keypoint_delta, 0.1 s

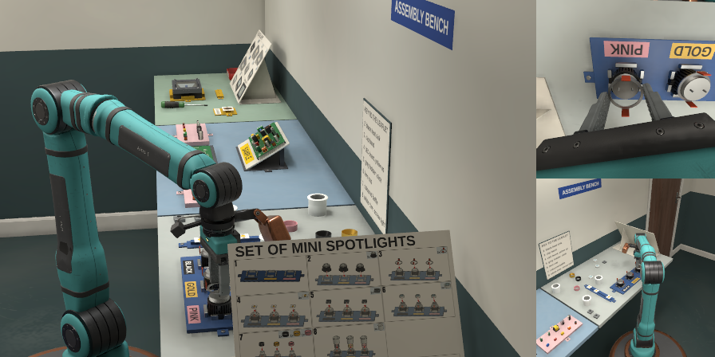R -111 778 1565, 0 100 0, -38 0 92, 53. Base. Camera 858, 0 33 95, 100 1 0

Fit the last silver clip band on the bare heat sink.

R498503499498500507502500495 B500500500
